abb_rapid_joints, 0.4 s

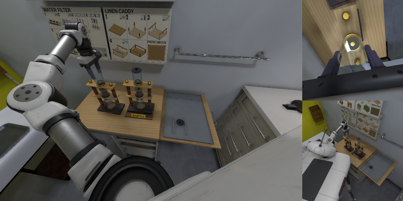R joints -39 106 84 58 79 103 102, 868 91 333, 0 0 -100, -84 55 0, 57. Torso joints 682. Base. Head -21 47. Camera 243 -29 673, 64 -24 -73, -36 -93 0
MoveAbsJ [-38.6,106.4,84.5,58.1,78.6,103.0,101.5], vmax, fine, tool0;
g_MoveTo 56.8;
Set_torso [681.6];
Set_base [0.0,0.0,0.0];
Set_head [-21.0,47.0];

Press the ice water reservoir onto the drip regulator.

MoveAbsJ [-38.3,106.9,84.4,57.3,78.4,103.6,101.8], vmax, fine, tool0;
g_MoveTo 48.9;
